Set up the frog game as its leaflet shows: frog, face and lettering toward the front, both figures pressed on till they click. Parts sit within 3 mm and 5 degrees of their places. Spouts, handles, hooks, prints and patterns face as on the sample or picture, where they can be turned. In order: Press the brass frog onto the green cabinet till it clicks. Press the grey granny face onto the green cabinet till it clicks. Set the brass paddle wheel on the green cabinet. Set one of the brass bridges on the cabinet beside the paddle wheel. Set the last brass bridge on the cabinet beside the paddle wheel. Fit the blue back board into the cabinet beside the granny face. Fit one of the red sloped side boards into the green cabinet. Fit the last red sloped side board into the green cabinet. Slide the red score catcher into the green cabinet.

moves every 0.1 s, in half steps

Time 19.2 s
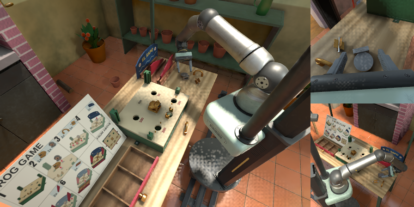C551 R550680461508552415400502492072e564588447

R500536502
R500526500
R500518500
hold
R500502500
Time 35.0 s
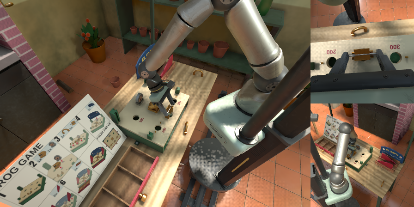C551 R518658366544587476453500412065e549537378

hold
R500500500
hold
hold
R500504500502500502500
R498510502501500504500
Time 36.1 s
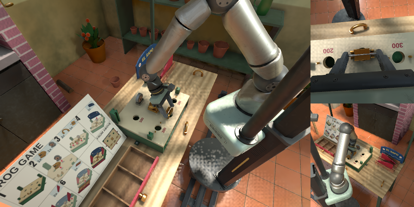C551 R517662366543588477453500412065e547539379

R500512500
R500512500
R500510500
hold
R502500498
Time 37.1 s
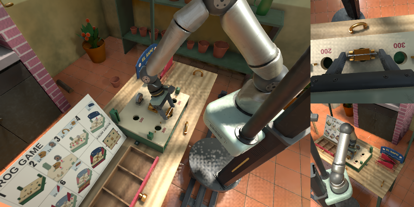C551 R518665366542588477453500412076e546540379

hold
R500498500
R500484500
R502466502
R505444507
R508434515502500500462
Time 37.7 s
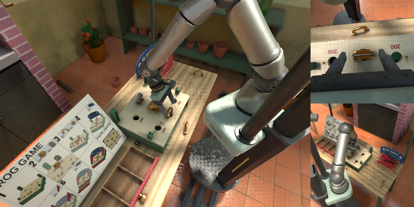C551 R518655367542588477453500412075e550536378

R521450537502498502500
R536474561502496502500
R549492587502496502500
R560498607501494504500
R569500618501494504500
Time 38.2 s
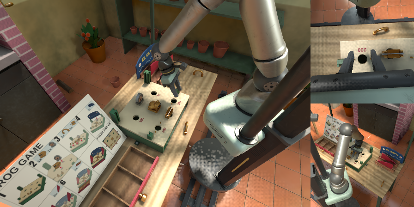C551 R531650390540590480457499410038e562528384

R570500622503494504500
R570502622503494504500
R570502624503494504500
R572500625502494502500e523498535
R570500622502494502500
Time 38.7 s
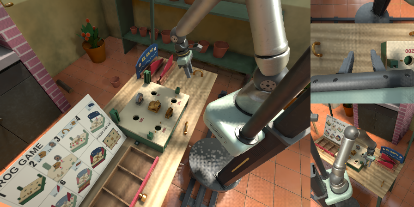C551 R551650424537592484462499408038e571526395

R570500622503494504500
R572502625503494504500
R569504620503494504500
R564510611503494504500
R552530592503494504500
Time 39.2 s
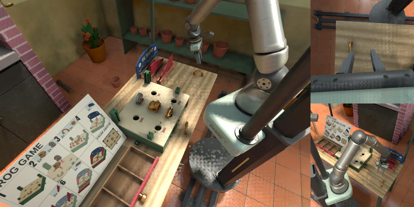C551 R570652457533594488467499406038e577529409

R539550572
R522564545502498500500
R511570522502498500500
R503556506
R500534500
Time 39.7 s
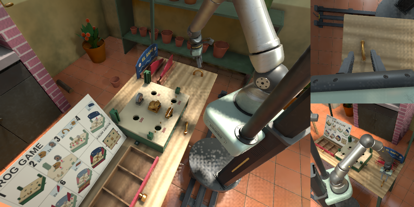C551 R575668465533594489469500405038e574539422

R500514500
R500504500
hold
hold
R498514500
R498532500
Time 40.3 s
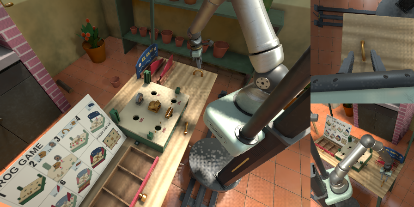C551 R574670465533594489469500405038e573541423

R500546500
R500550500
R500540500
R500526500
R500512498500500502500
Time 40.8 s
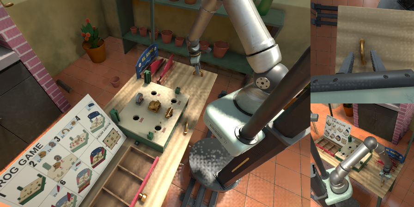C551 R574681465533594489469500405038e569548428

hold
hold
R500500502500500500469
hold
R500500500
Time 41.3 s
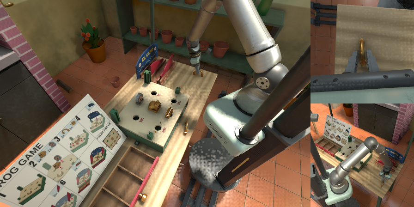C551 R574682465532594489468500405009e569548429

hold
hold
hold
R500484500
R500462500500498500500
R500428500500494500500
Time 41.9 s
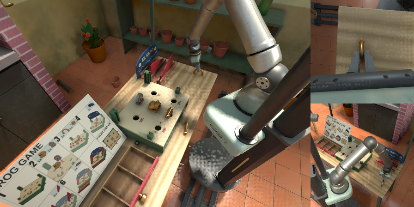C551 R574678465532594489469500405010e571546427

R498400498500490500500
R494386487500484500500
R485390474500478498500
R470418452500472498500
R457448432498466500500
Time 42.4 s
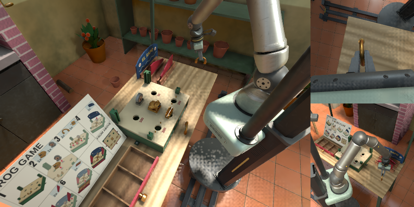C551 R571651459534594496487500401010e579528409

R444476410498464500500
R436494392500464500500
R427500381500464500500
R426500377500464500500
R424500375500464500500e480492441
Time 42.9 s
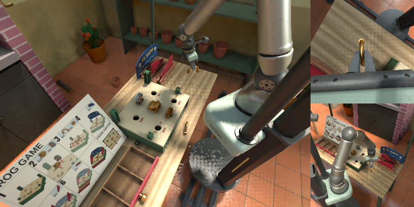C551 R552648429533594508522500402010e578521392

R424500375498464500500
R424500375498464500500
R424500377500464500500
R424500377500464500500
R424500375498464500500
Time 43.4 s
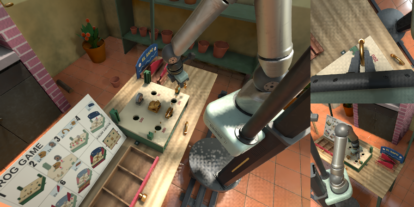C551 R531648394529594519555500416010e571522378

R424500375498464500500
R422500374498464502500
R425500381500464502500
R432500388500464500500
R442502405500470500500
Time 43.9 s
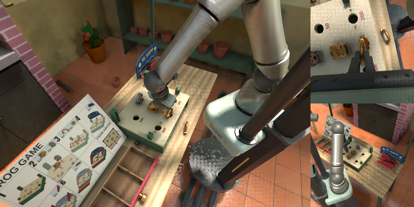C551 R511648360520594528580500441010e558528367

R454506425498476500500
R466522449498482500500
R480536469500488502500
R490536487
R499528496
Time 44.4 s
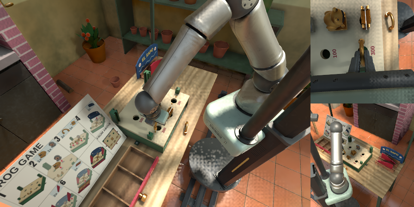C551 R502654347516594530588500453010e549536361

R500514500
hold
R500500500
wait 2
R500502500
R500508500
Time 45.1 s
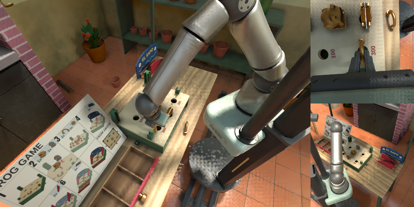C551 R502656347516594530588500453010e548537361

R500510500
R500510500
R500508500
R500510500
R500510500
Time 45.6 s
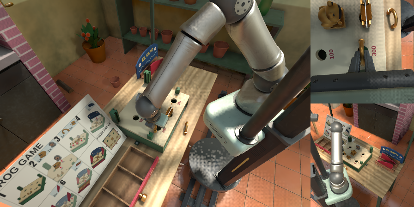C551 R502659347516594530588500453010e547538360

R500510500
hold
hold
hold
R500500500500500500519
hold
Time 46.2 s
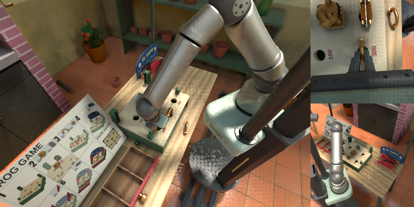C551 R502661347516594530588500453012e546539360

hold
hold
R500492500
R500476500
R506462501500498498500
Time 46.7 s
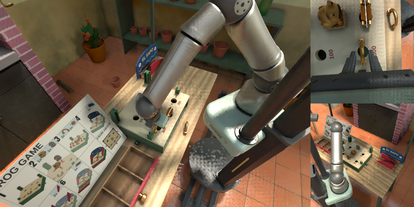C551 R502658347516594530588500453029e547537361

R514454504
R535460511504494499510
R566478519509486495500
R594496525513482494500
R611506529515480494500e553466481
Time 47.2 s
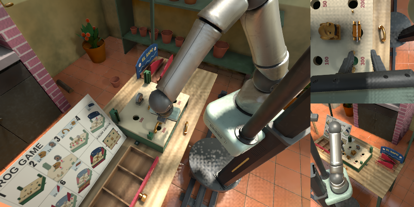C551 R517651351516592537592500462039e558529361

R611518529513480496500e541474479
R597538527513482496500e515492478
R572558522511486495500
R543568510506492497500
R518560502502496498500
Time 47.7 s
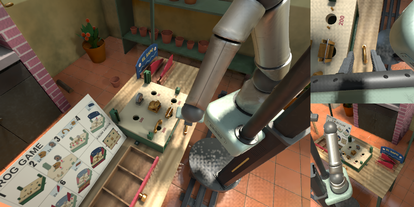C551 R540663357512587548597500476039e559529354

R506542501
R502524500
hold
hold
hold
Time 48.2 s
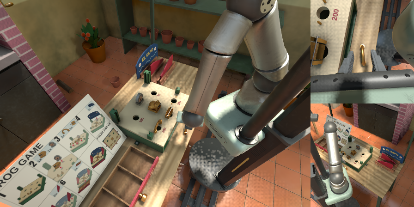C551 R540669357512587549597499477039e554533351

hold
hold
R500514500
R500532500
R498546498
R500550498500500502500
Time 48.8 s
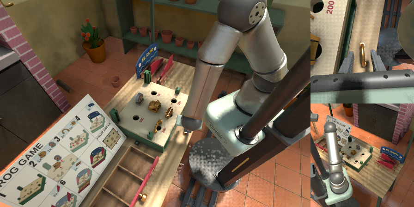C551 R540677357512587549597500476039e549538349

R500540500
R500524500
R500510500
hold
R500500500
R500500500500500500468
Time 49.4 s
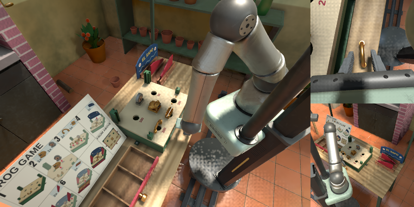C551 R540681357512587548597500476039e546542346

R500502500
hold
hold
hold
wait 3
R500484500
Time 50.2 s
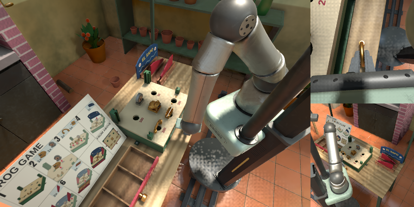C551 R540681357512587549597500476010e545542346

R500464500
R502430500500504500500
R499402504500508500500
R491388519500512500500
R483392540500514498500
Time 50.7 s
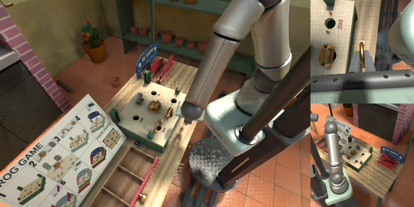C551 R539657360515587547595500470010e561528356

R466416570500516498500
R453446593500518500500
R450476602500518500500
R454498599502516500500
R464522576502512500500
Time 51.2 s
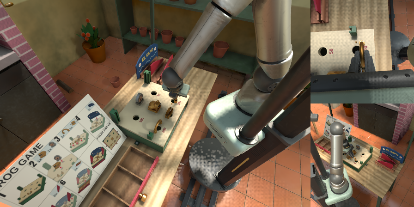C551 R527648385522587544589500455010e567523369

R475538547502506500500
R489536523502502500500
R497528506
R500514498
R500504498500500500500
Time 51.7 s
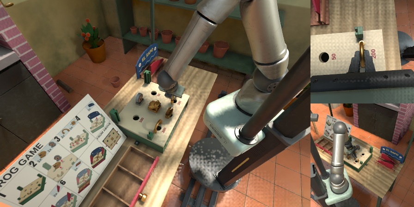C551 R525656389523587544588500453010e559528371

hold
hold
hold
R500504500
R500510500
R500510500
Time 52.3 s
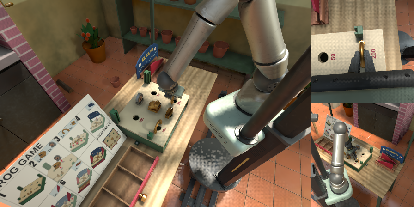C551 R525657389523587544588500453010e558529371

R500510500
R500510500
R500510500
R500510500
R500510500
